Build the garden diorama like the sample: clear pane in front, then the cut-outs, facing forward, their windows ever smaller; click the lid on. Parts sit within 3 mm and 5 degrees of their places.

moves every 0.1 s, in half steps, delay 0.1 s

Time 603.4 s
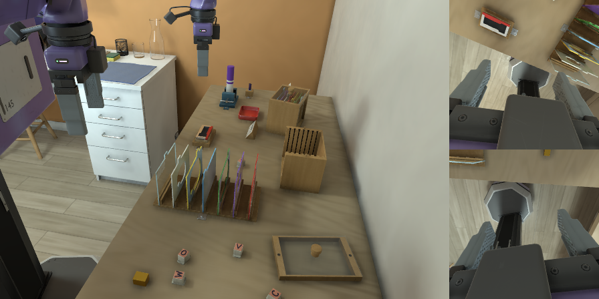C532 R446563375500600500506500400094e400522306 L491572474500600500506500400094e412499498

hold
B504500503
B513500510
B526500521
B539501531
R512504505 L512508505 B550502539
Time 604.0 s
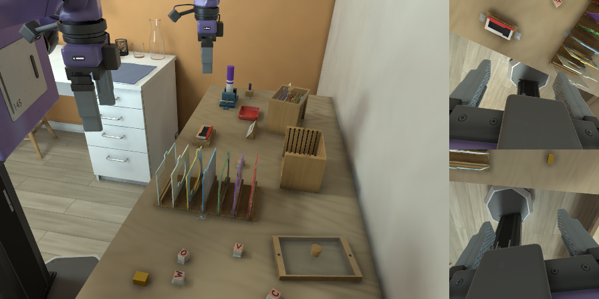C532 R457563380501600500511500401094e416522309 L497571482501600500511500401094e418499501

L508506507 B558502545
B563503547
B564503549
B563503548
B558502543
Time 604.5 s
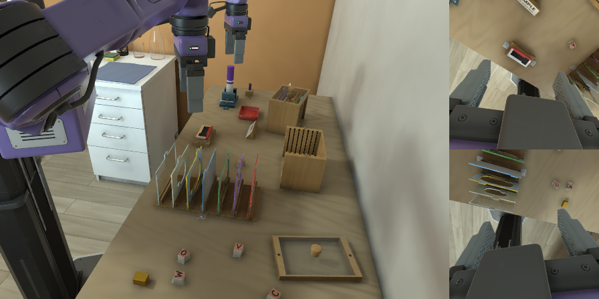C532 R497563404500600500529500404094e468521327 L518572512500600500528500404094e436499517

B551502538
R497498499 B541501532
L494496496 B529501523
B516501512
R492496493 L495494494 B505500501
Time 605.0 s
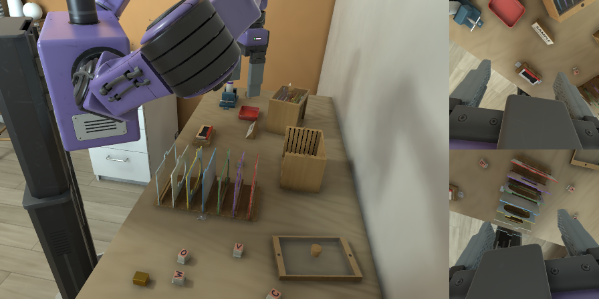C532 R519563422500600500538500408094e497521342 L528572531500600500538500408094e445499527

R492498493 B500500488
B499500476
L500500496 B499500463
R504502498 B500500453
L504502498 B500500443
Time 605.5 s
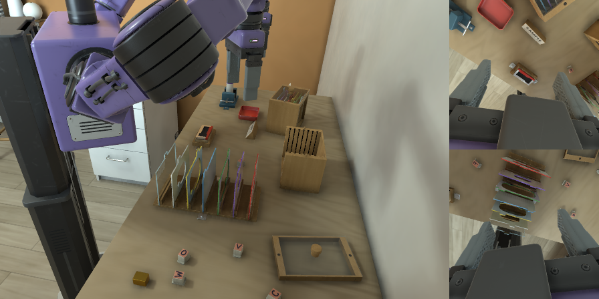C532 R515563409500600500527500404094e486522333 L538572516500600500527500404094e454499523

L501498497 B500500435
L500498496 B500500428
B500500423
R499500498 B500500421
B500500421
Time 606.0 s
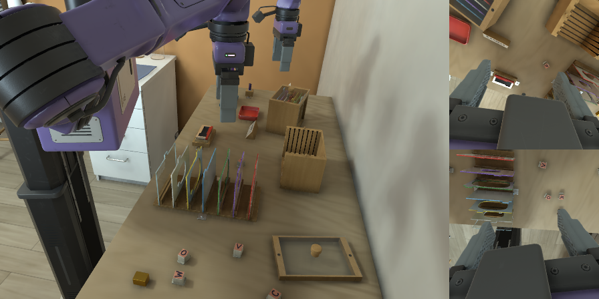C532 R504563385500600500503500400094e455522318 L553572483500600500503500400094e475499509

B500500422
R498498501 B500500426
B500500432
B500500439
B500500448
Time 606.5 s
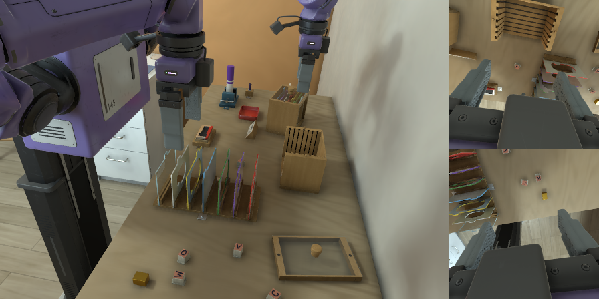C532 R487563363500600500476500403094e422522311 L559572444500600500476500403094e491499490

B500500459
R502500504 L500500504 B500500471
B500500483
R504500503 L501500506
hold
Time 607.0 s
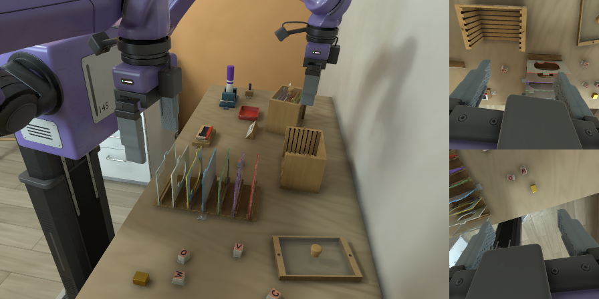C532 R479563356500600500467500406094e410522310 L559572431500600500467500406094e495499483

hold
hold
hold
L481506498500502500460
L463512498500506500460
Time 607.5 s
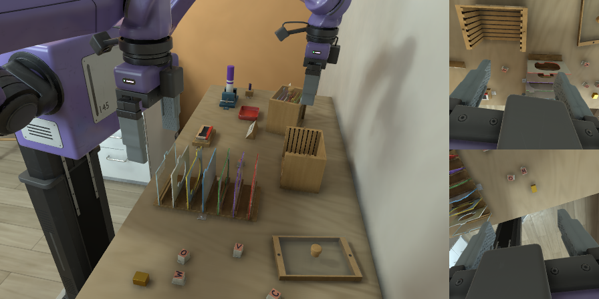C532 R480563356500600500467500405094e410522310 L558572431500600500467500406070e495499483

L436522496500516500460
L417528494500526500473
L401534493500540500500
L395536491500550500500
L394538492500556500500
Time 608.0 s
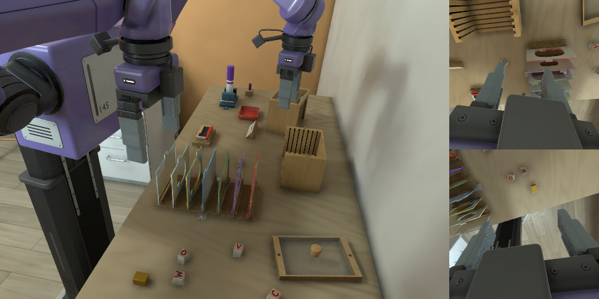C532 R480563356500600500467500405094e410522310 L542578430501600500448500415043e488494488

L392538493501560502500e482488536
L392538493501560502500e487492533
L392538493501560502500
L394538492500558500500
L394538492500558500500
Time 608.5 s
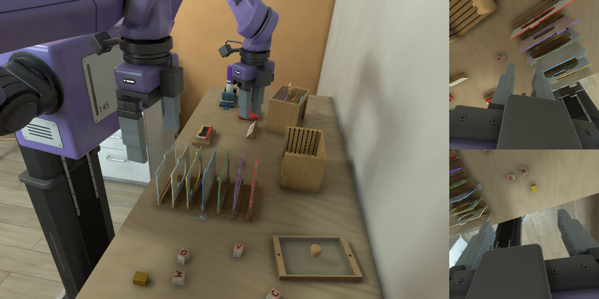C532 R480563356500600500467500405094e410521310 L519586429501600500417501445028e484491494

L394536492500558500500
L392538493499558503500
L392538493499558503500e504504500
L392538493501560502500e508504494
L391538491501560502500
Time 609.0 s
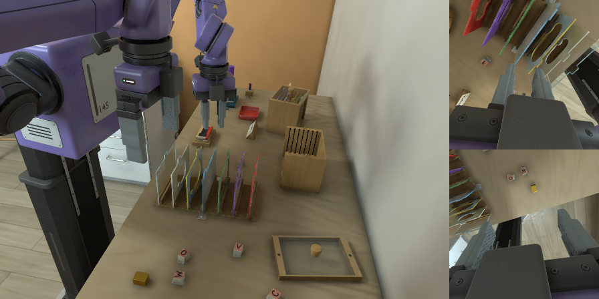C532 R480563356500600500467500405094e410521310 L496594427500600500401500485028e484491495

L391538491500556500500
L393538491498546501500
L398536492498534501500
L415530495499520503500
L438522497
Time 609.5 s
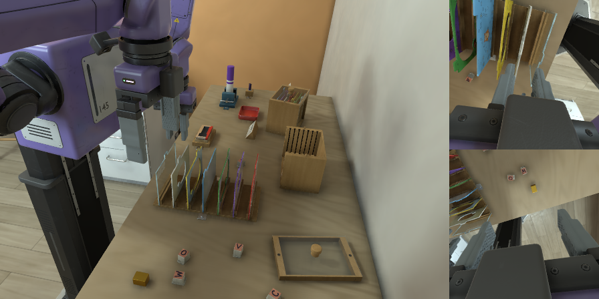C532 R480563356500600500467500405094e410521310 L474602426501600500402501517028e482490487

L465512497
hold
L496502500
hold
hold
hold
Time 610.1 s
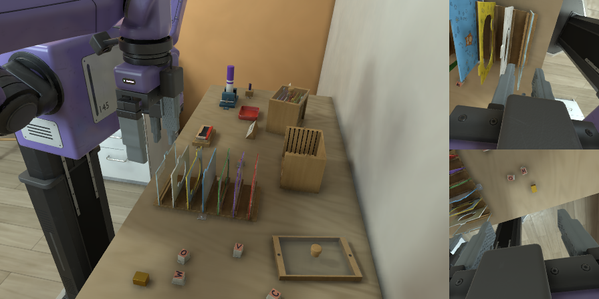C532 R480563356500600500467500405094e410521310 L469604425500600500402500518028e480490484

L500518500
L500536500
L500550500
L502550499
L502542499
L500532500
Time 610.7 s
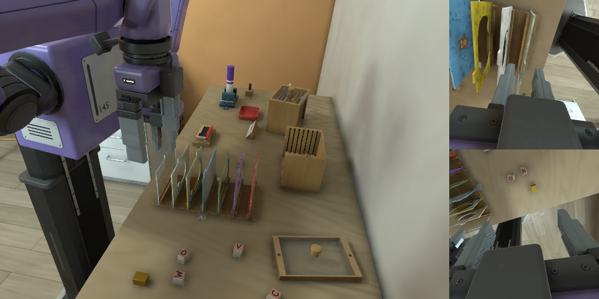C532 R480563356500600500467500405094e410521310 L469613425500600500402500518028e480491476

hold
L500508500
L500502500
L500500500502500499472
hold
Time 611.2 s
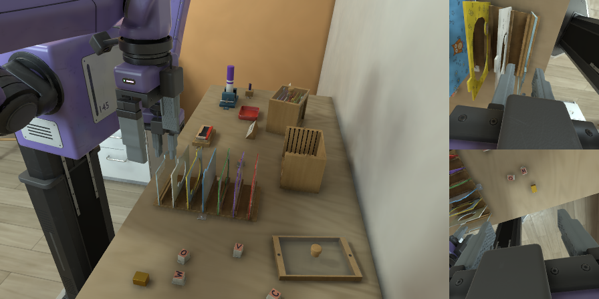C532 R480563356500600500467500405094e410521310 L469615425500600500402500518028e480492473

hold
hold
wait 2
L500486500
L500466500
L500438500e507490564
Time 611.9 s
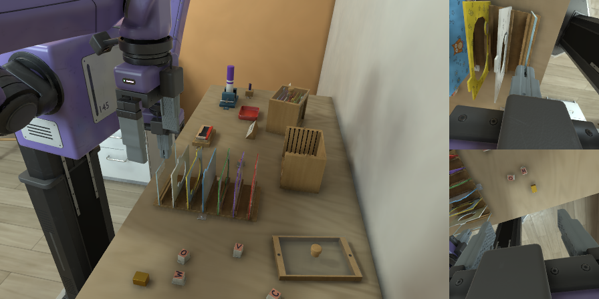C532 R480563356500600500467500405094e410521310 L469614425500600501402500518002e480491475

L498414501e509490585
L498392501e521500601
L501380502e533512607
L513382505e538520599
L531394509e537528589
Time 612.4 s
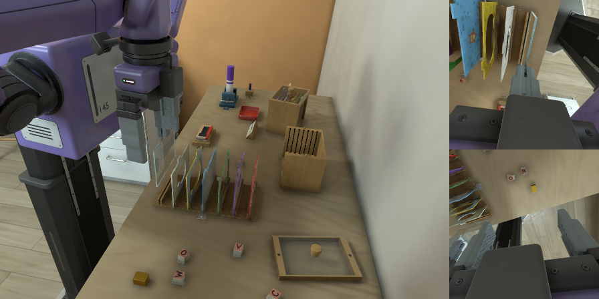C532 R479563356500600500467500405094e410522310 L470591425500600500402500518002e485492495

L560416517500500500500e534532582
L587438526
L608462534
L620478539
L625492541
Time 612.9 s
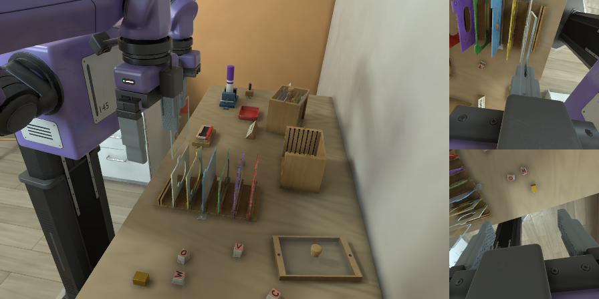C532 R480563356500600500467500405094e410522310 L487578431500600500402500518002e491499511

L628498542e528542547
L628500542e528542539
L628500542e528542533
L628502542
L630502541
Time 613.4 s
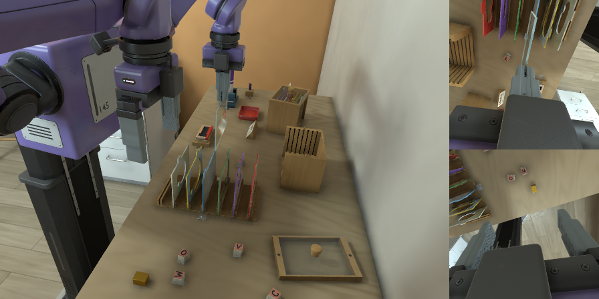C532 R480563356500600500467500405094e410522310 L511578438500600500402500518002e496507520

L628502542
L630500541
L628502542
L628504542
L621510538
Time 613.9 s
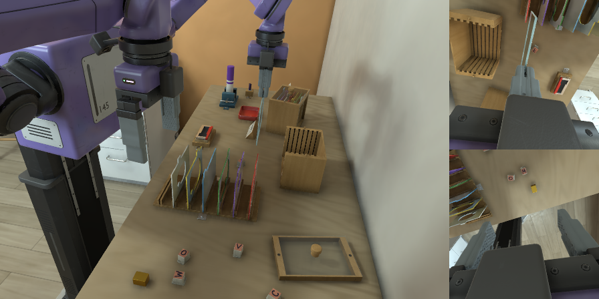C532 R480563356500600500467500405094e410522310 L538578446499600500402499518002e501513521

L611516535
L582524526
L554526518
L527520509
hold
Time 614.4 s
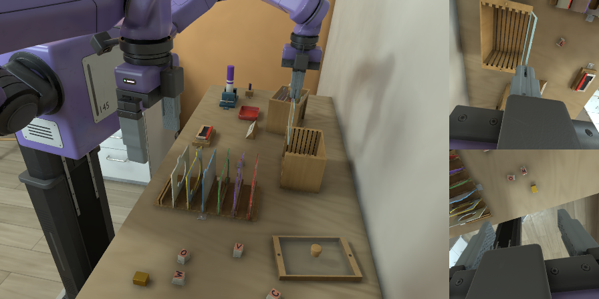C532 R480563356500600500467500405094e410522310 L557582452500600500402500518002e505517518

hold
hold
hold
L499514498500502500500
L499526498
L500532500
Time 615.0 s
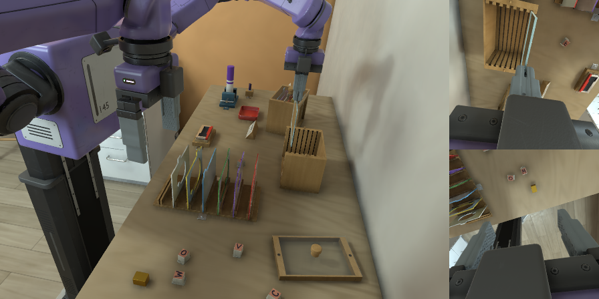C532 R480563356500600500467500405094e410522310 L557584452500600500402500519002e506518518

L500532500
L498534501
L498540501
L500556500e513524500
L500572500e518530500
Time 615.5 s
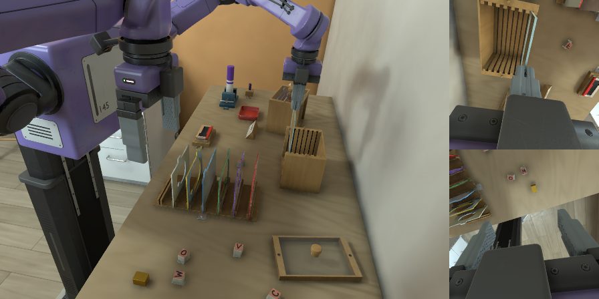C532 R480563356500600500467500405094e410522310 L557591452500600500402500519002e508521518

L500584500e519532497
L500588500e520532495
L500582500e517530494
L500570500e515528495
L498550501e513522494
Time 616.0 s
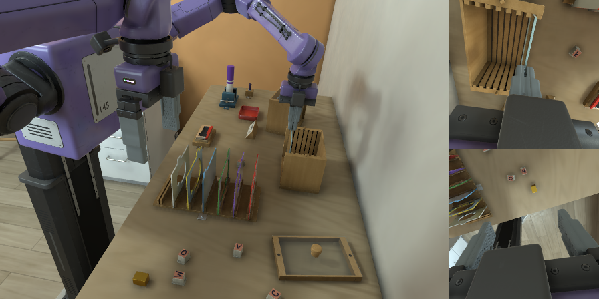C532 R480563356500600500467500405094e410522310 L557609452500600500402500519002e511527517

L498534501
hold
hold
L500500500
hold
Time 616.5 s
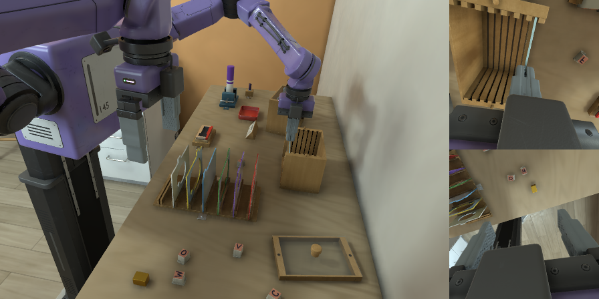C532 R480563356500600500467500405094e410521310 L557615452500600500402500519002e512529517

hold
L500500500500500500526
hold
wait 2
L500492500
L500476500
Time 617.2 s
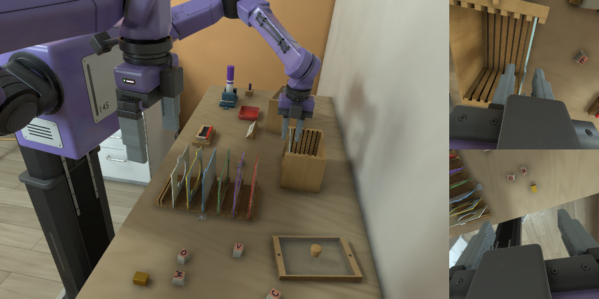C532 R480563356500600500467500405094e410522310 L557615452500600500402500519028e512529516

L491462495
L474454488
L448458477
L420468464e485472501
L399478454e485470496
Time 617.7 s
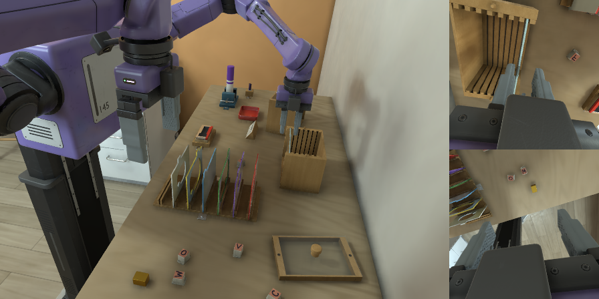C532 R480563356500600500467500405094e410522310 L550606449501600500402501519028e510524517

L388486448e488470488
L382492447e490468480
L380496446e492466470
L382496447e492466466
L389496448e493468459
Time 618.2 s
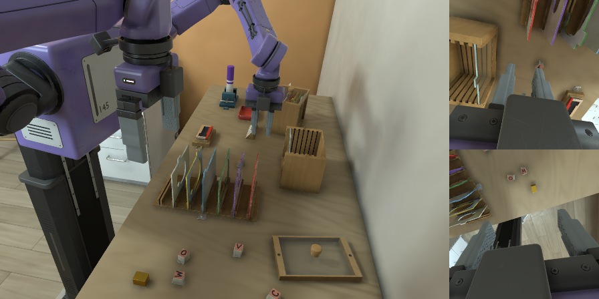C532 R480563356500600500467500405094e410521310 L528604439501600500402501519028e507517513

L405496458e495474462
L428498467
L454498480
hold
hold
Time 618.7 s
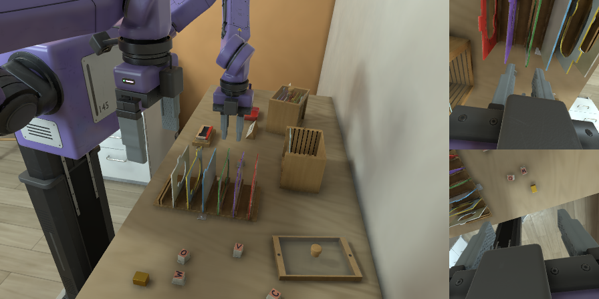C532 R480563356500600500467500405094e410521310 L512604432501600500402501519028e506512507

hold
hold
L500520500
L499538498
L499550498
